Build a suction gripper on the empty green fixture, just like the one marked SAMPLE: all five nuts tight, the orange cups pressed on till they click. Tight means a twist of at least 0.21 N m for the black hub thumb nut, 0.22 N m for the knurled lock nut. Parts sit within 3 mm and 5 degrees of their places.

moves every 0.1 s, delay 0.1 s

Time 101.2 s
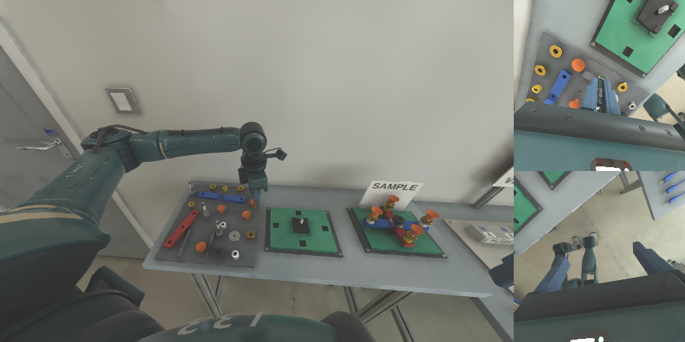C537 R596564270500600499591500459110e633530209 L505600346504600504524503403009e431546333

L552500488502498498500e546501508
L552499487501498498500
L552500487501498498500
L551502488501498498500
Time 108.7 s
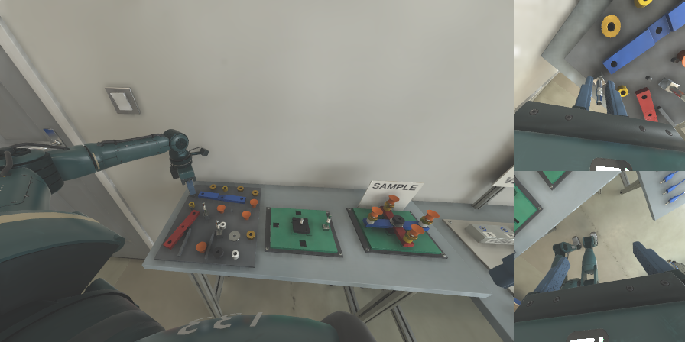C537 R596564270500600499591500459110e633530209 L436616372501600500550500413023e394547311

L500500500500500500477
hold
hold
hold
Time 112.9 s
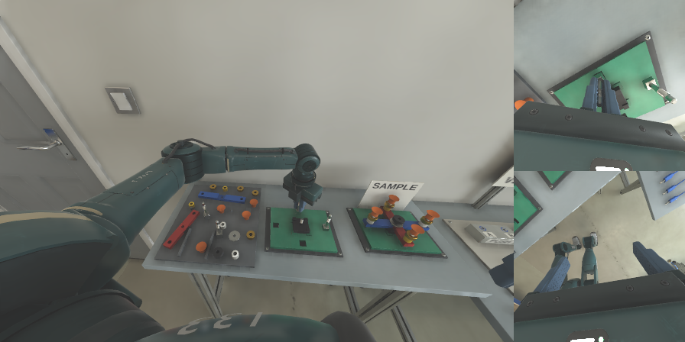C537 R596564270500600499591500459110e633530209 L536615351506600505570499428009e459555334

L501506501495500507500
L501504501497500504500e512497499
hold
L500500500500500500500
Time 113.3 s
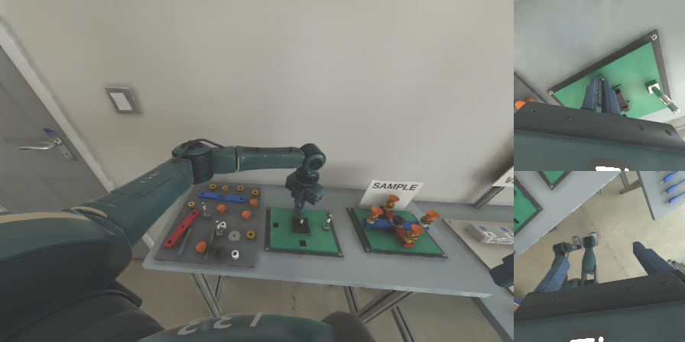C537 R596564270500600499591500459110e633530209 L536617351500600500570500428009e463555333

hold
L500500500500500500514
hold
hold
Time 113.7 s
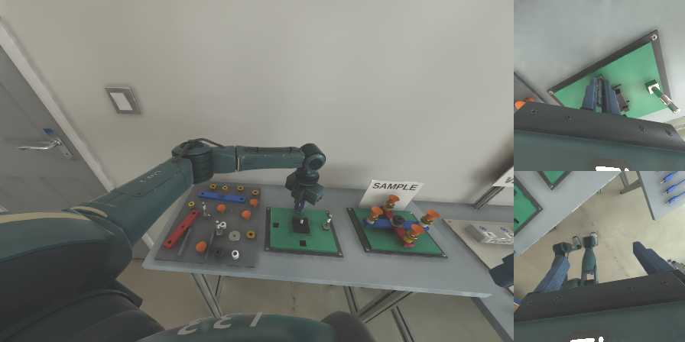C537 R596564270500600499591500459110e633530209 L536617351500600500570500428018e464555333

hold
hold
hold
L500490500
L500478500
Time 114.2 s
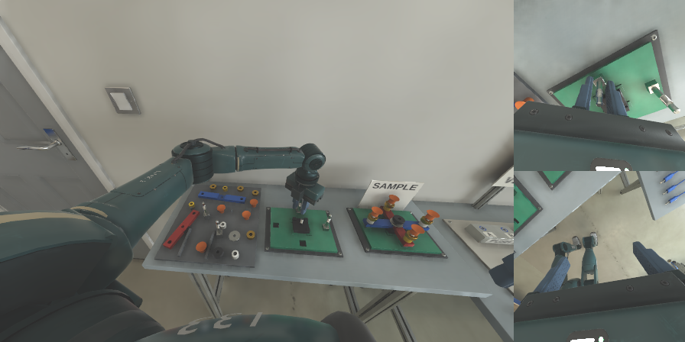C537 R596564270500600499591500459110e633530209 L536616351500600500570500428023e464555333

L497466499500499500500
L493458497
L481459494499498500500
L469467490499497501500
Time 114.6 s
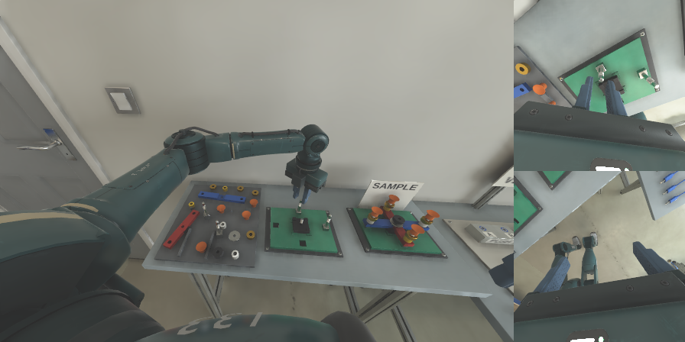C537 R596564270499600499591500459110e633530209 L534600350501600500570500429023e461549335

L460479487500496501500e459489502
L454489485500496500500e455492500
L452497484499496500500
L451501484499495501500
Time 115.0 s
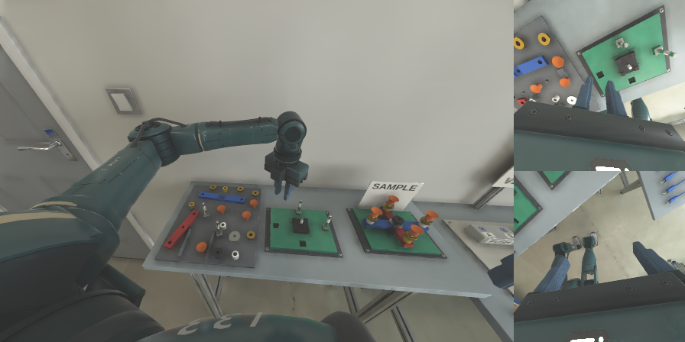C537 R596564270499600499591500459110e633529209 L516592344500600501574500433023e444544336

L452500484499495501500
L452501484499495500500
L452501484499495500500
L451502483499495501500
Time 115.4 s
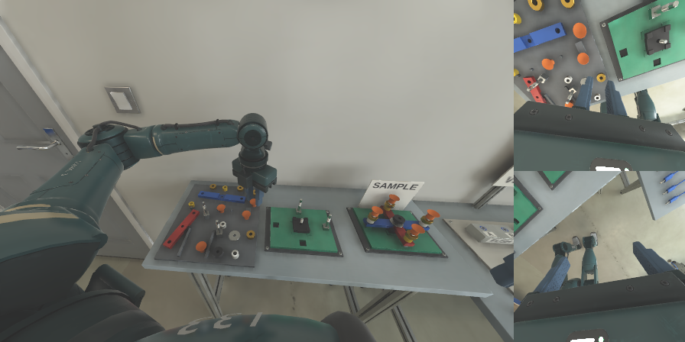C537 R596563270499600499591500459110e633530209 L495592337500600500579500439023e423544331

L453503484500496501500
L456506485500497500500
L465512488499498500500
L476516492
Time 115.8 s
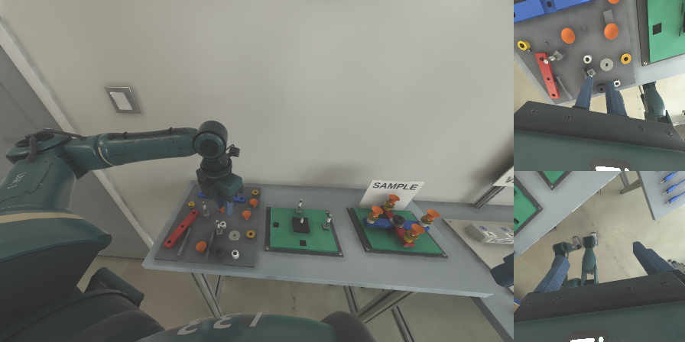C537 R596563270499600499591500459110e633530209 L475594330500600501582500443023e403544319

L487515496499499501500
L496511499
L500506500
L500502500
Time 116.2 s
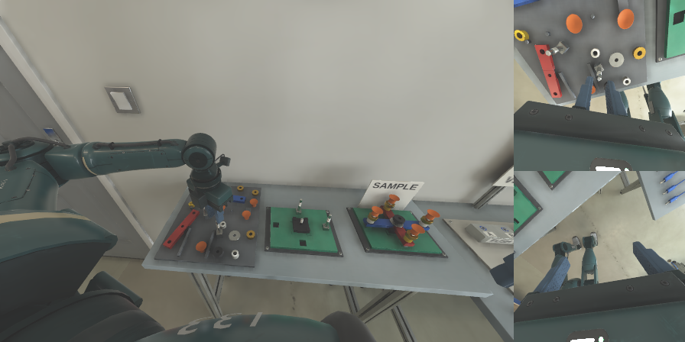C537 R596563270499600499591500459110e633530209 L471600328500600499583500444023e397545314

hold
hold
L500509500
L500519501501500500500
L500525501e500502500
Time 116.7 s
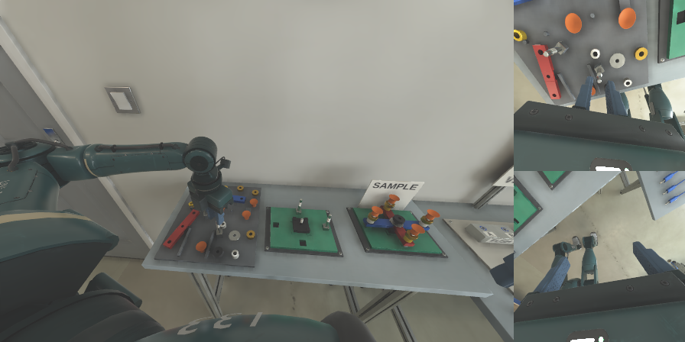C537 R596563270500600499591500459110e633530209 L471604328499600500583500444023e397546314

L500526500e500504500
L500522500e501507500
L500517500e501507500
L500512500e500503500
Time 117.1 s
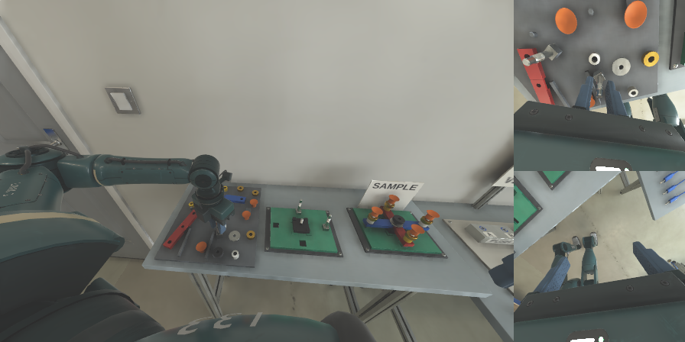C537 R596564270500600499591500459110e633530209 L471614328499600500583501444023e398549314

L500508500
L501504500
hold
hold
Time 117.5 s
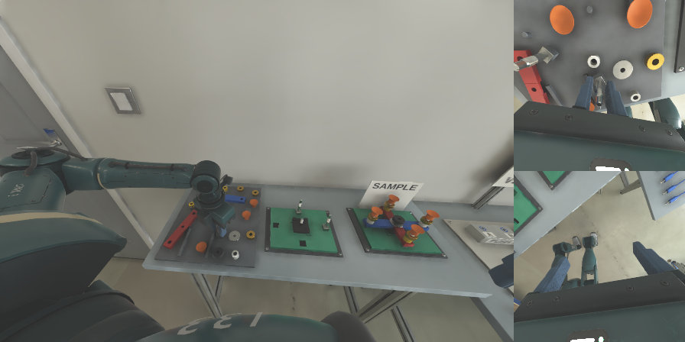C537 R596564270500600499591500459110e633530209 L471616328500600500583501444023e398550314

L500499500500500500477
hold
hold
hold
hold
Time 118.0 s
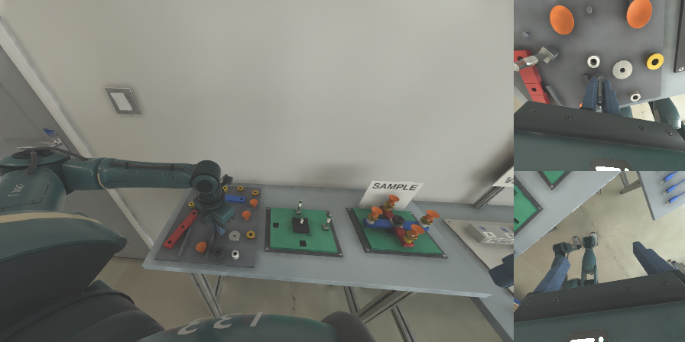C537 R596564270500600499591500459110e633530209 L471616328500600500583501444009e398550314

hold
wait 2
L501490499
L506479499500501499500
L520472498501502499500
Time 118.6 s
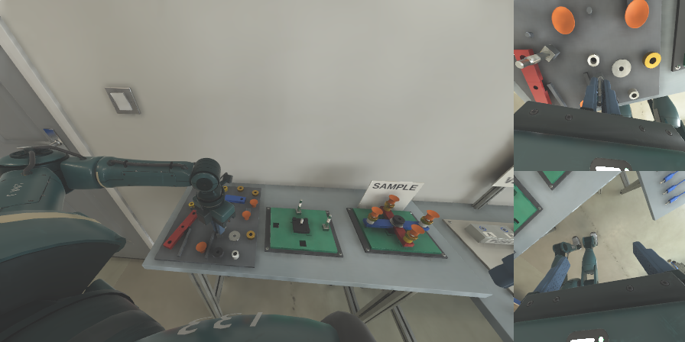C537 R596564270500600499591500459110e633530209 L472612328500600500583500444009e398549314

L535472496501503499500
L546481495501504498500
L551491494502505498500e545503528
L553496494502506498500e550502526
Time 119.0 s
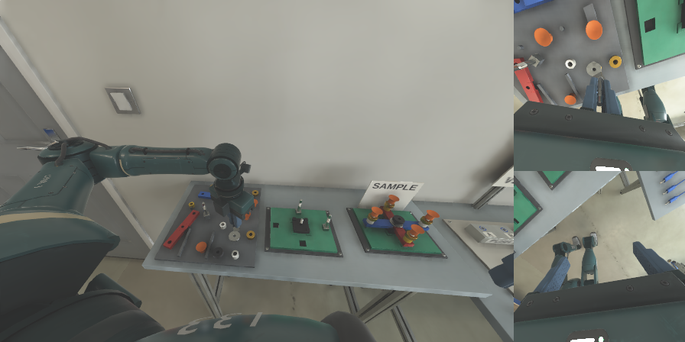C537 R596564270500600499591500459110e633530209 L487603327502600502580499440009e408549322

L554499494502506497500
L554500494502506497500
L553501494503505497500
L552504494503505498500
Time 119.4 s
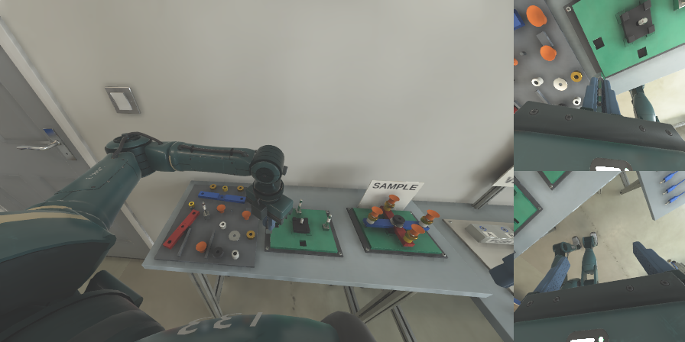C537 R596563270500600499591500459110e633530209 L514603324506600506574499432009e437551334

L551507494502504498500
L542510495501503498500e540505500
L531513496501503498500e530504498
L517513498
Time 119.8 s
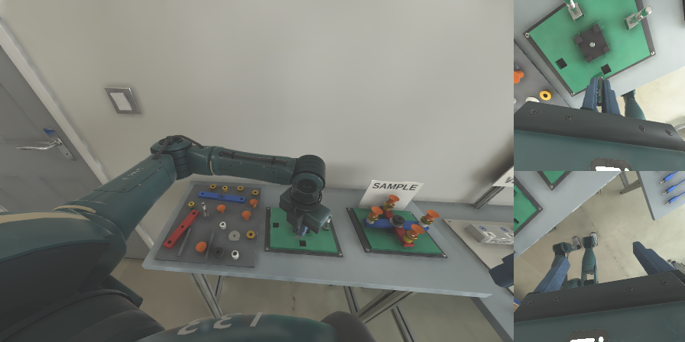C537 R596564270500600499591500459110e633530209 L533607322508599507570500429009e455554335

L506511499
L501506500
hold
hold
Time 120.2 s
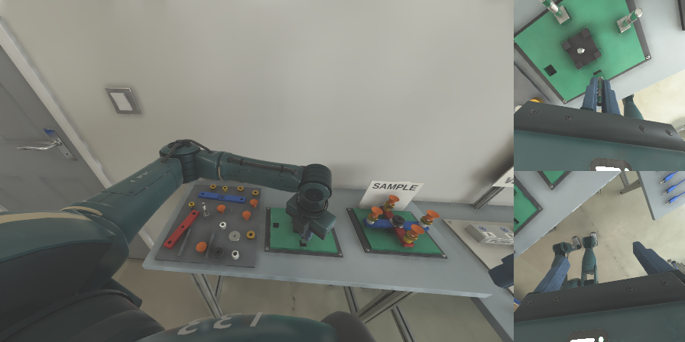C537 R596564270500600499591500459110e633530209 L535610322509599508570499428009e456555334

L499500500
L499501500
L500505500
L500510500500501500500
L500510500
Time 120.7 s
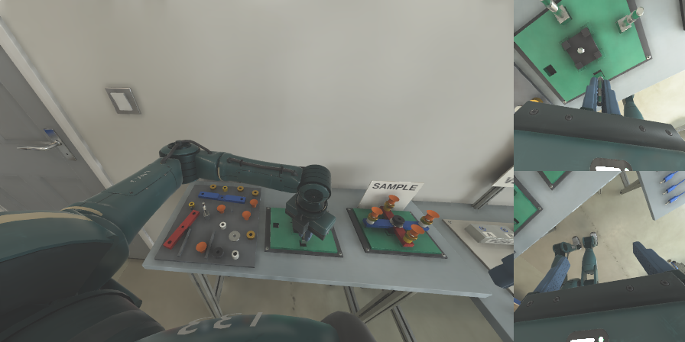C537 R596564270500600499591500459110e633530209 L534611322509599508570499428009e456556334

L499506501
L498503499
L497502498500500501500
L499502499499500503500
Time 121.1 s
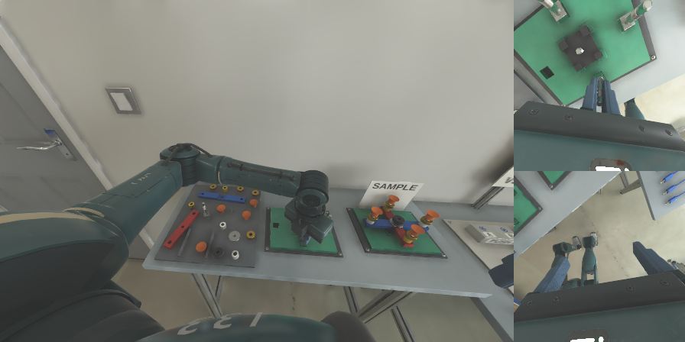C537 R596564270500600499591500459110e633530209 L534614322509599508569499428009e456557334

L500504500496500505500
L501506501494500507500
L501506501494500507500
L501504501
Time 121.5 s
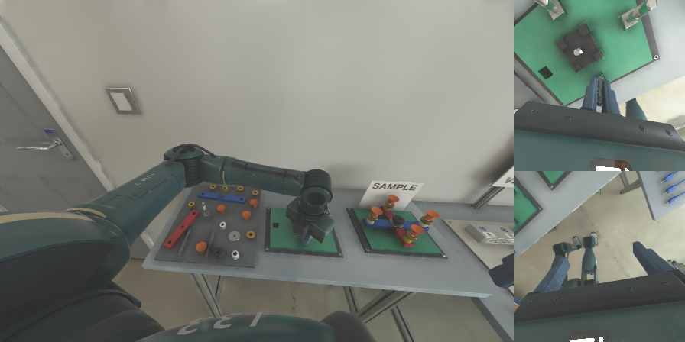C537 R596564270500600499591500459110e633530209 L534616322502600502569500428009e460558333

hold
hold
L500500500500500500514
hold
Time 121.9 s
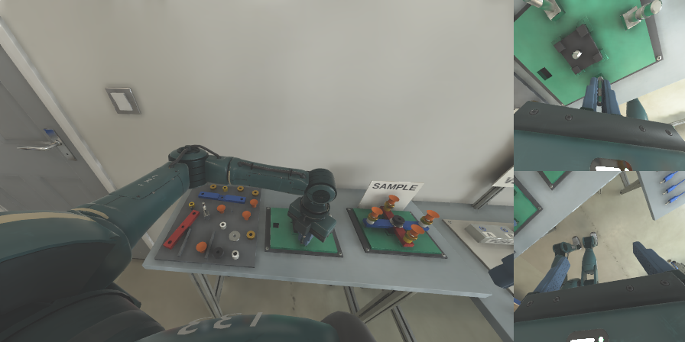C537 R596564270500600499591500459110e633530209 L535617322500600500569500427010e461558333

hold
hold
hold
hold
L500490500
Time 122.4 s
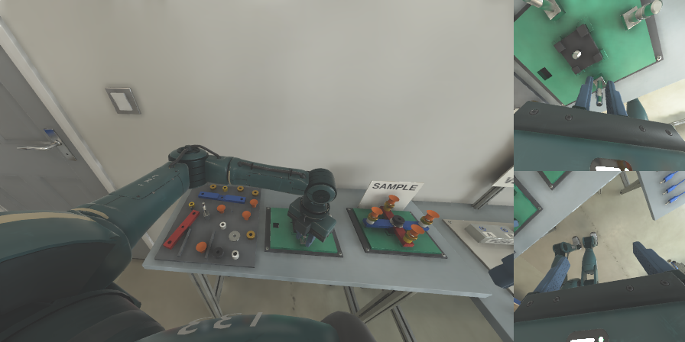C537 R596564270500600499591500459110e633530209 L534617322500600500569500427023e461558333

L500478500
L500469500
L498465501
L489470504500499500500e490482504
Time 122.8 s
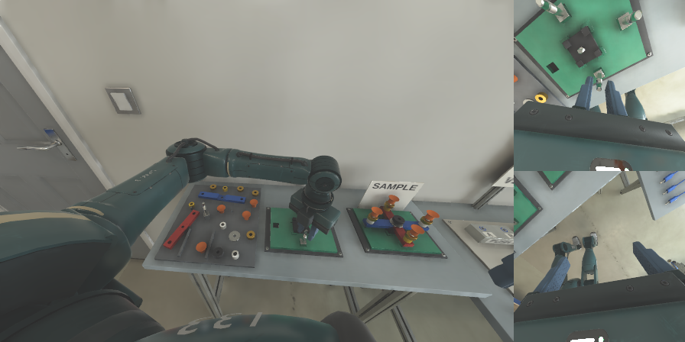C537 R596564270500600499591500459110e633530209 L534604322500600500569500427023e460553334

L478478507500497500500
L465485511500496500500
L455490514499496501500
L451494516499495501500
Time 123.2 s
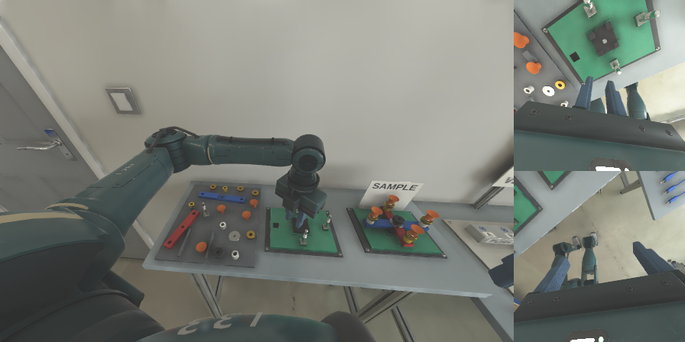C537 R596564270499600499591500459110e633530209 L523597326500600500572500430023e451549335

L450497516500494500500
L450498516500493500500
L450499516500493500500
L451500516500493501500
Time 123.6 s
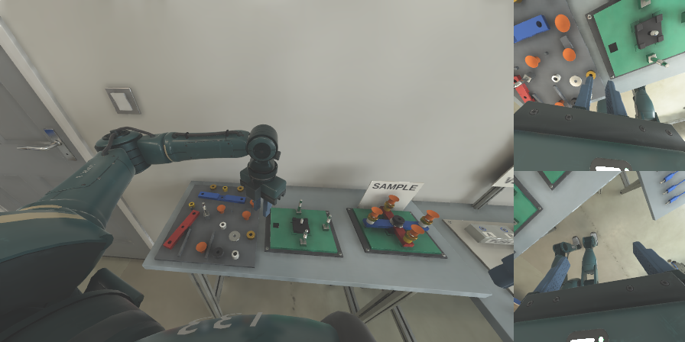C537 R596564270499600499591500459110e633530209 L498596333500600500579500438023e423548330

L450501516500493501500e453492479
L450501516500494500500
L450500516500494500500
L451501516500494501500
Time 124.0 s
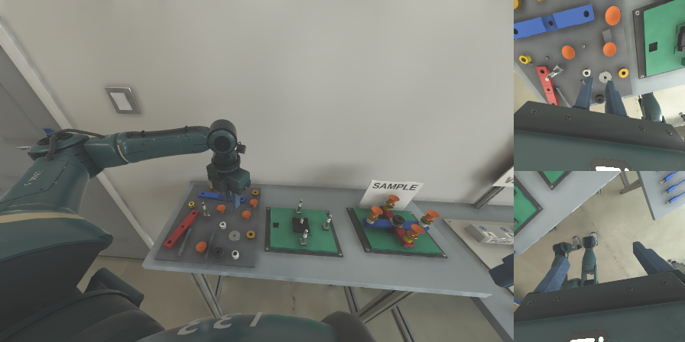C537 R596564270499600499591500459110e633530209 L478595339501600500584500446023e408545322

L453503515500495501500
L459505513500496500500
L468507510500497500500
L482509506
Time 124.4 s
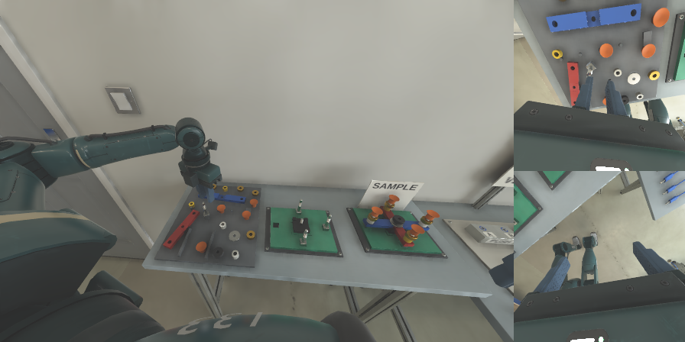C537 R596563270499600499591500459110e633530209 L458598345501600500588499452023e392544309

L493509503
L499506501
hold
hold
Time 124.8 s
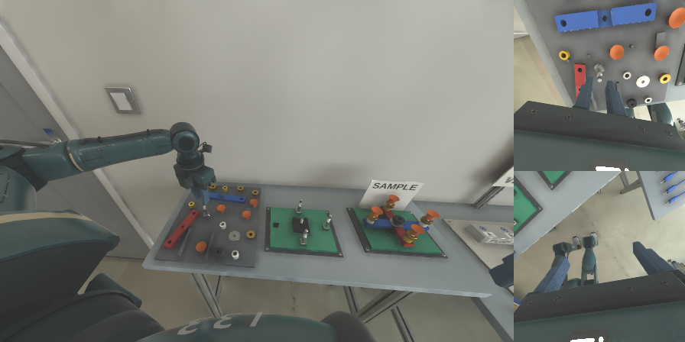C537 R596564270500600499591500459110e633530209 L456600346500600500588500452023e391544308

hold
L500509500
L500518500
L500525500
L500526499
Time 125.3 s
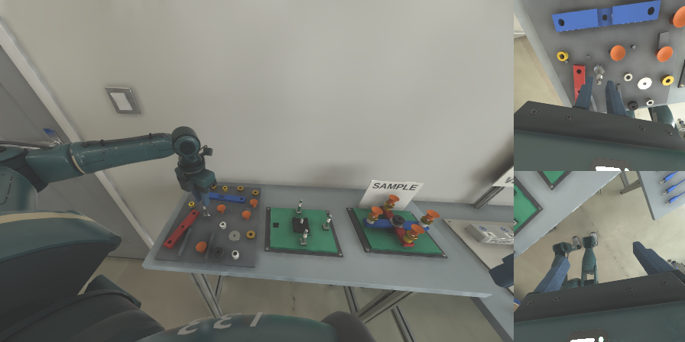C537 R596564270500600499591500459110e633530209 L456605346500600500588500452023e392545308

L500523500
L500517500
L500512500
L500508500
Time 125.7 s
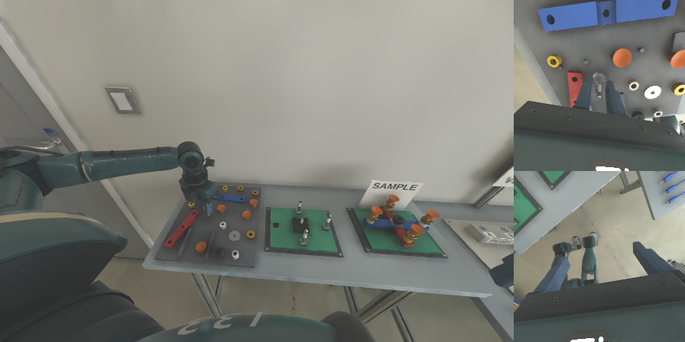C537 R596564270500600499591500459110e633530209 L456615346500600500588500452023e392547308

hold
hold
L500500500500500500477
hold
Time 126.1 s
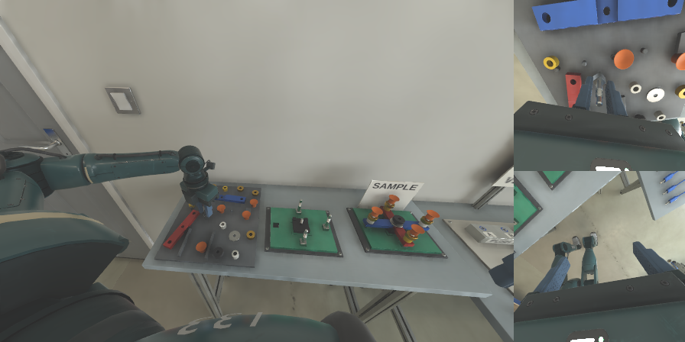C537 R596564270500600499591500459110e633530209 L456616346500600500588500452022e392548308

hold
hold
hold
hold
L502491500
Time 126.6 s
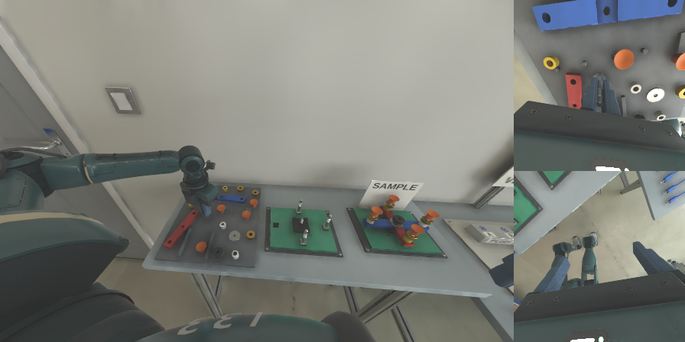C537 R596564270500600499591500459110e633530209 L456616346500600500588500452009e392548308

L507482499500502500500
L521477497501505499500
L535479494501507499500e517499518
L544486493502509499500e525500524
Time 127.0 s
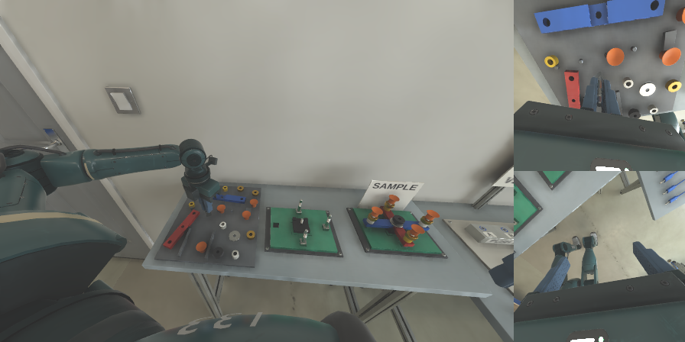C537 R596563270500600499591500459110e633530209 L460610345501600500586499449009e394547310

L548493493502510498500
L549498492502511497500
L549499492503512497500
L549500492503512498500
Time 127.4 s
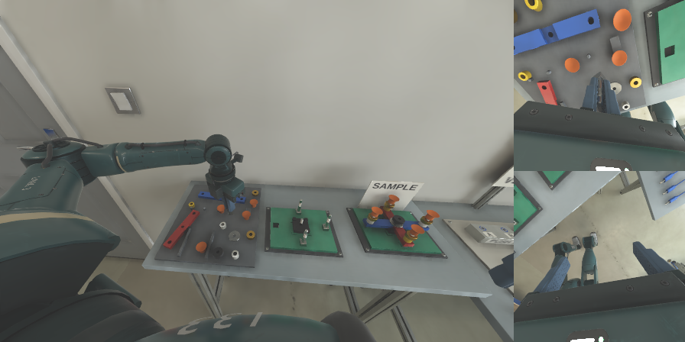C537 R596564270500600499591500459110e633530209 L483606342504600503576499435009e410550323

L549500493503511498500
L547502493503510498500
L545503492502509498500e541502514
L539505493502506499500
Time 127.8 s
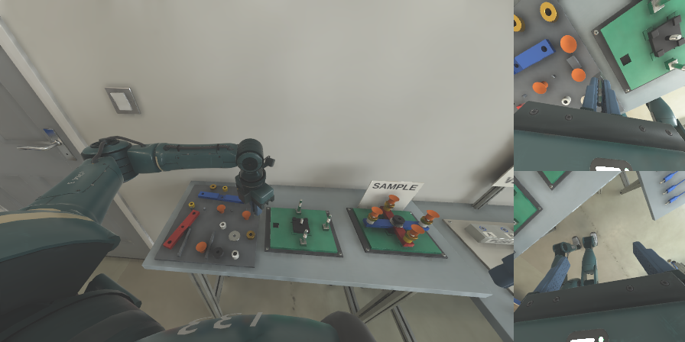C537 R596564270500600499591500459110e633530209 L505607339507600507564501424009e428552331

L530506496501504499500
L516508497
L505508499
L500505500
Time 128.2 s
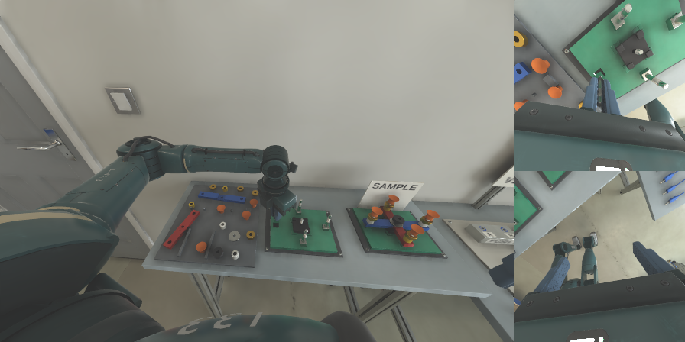C537 R596564270500600499591500459110e633530209 L515609337508599507560501420009e436554333

hold
L500500500
hold
L500501500
L500505500501501500500
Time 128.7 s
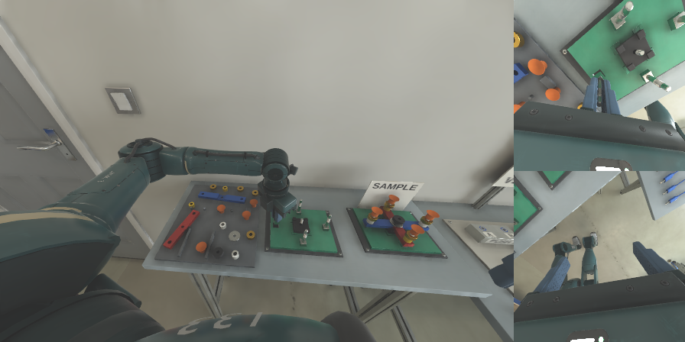C537 R596564270500600499591500459110e633530209 L515611337508599507561501420009e436554333

L500510500
L500510500
L499507500
L498503498
